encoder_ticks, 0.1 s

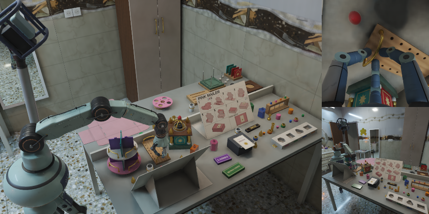R joints -9 63 55 -1 57 -101, 649 110 50, -1 0 -100, -35 94 0, 18, tips 0 -17 147, 14 8 146, -15 9 146. Torso joints 308. Base. Camera 557 -1178 1271, 6 83 -56, 99 -10 -4
1941,2767,2670,2037,2699,902,18,0,-17,147,14,8,146,-15,9,146,308,0,0,2048

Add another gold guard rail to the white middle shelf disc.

1941,2766,2672,2037,2698,902,12,0,-12,147,10,6,146,-11,7,146,308,0,0,2048
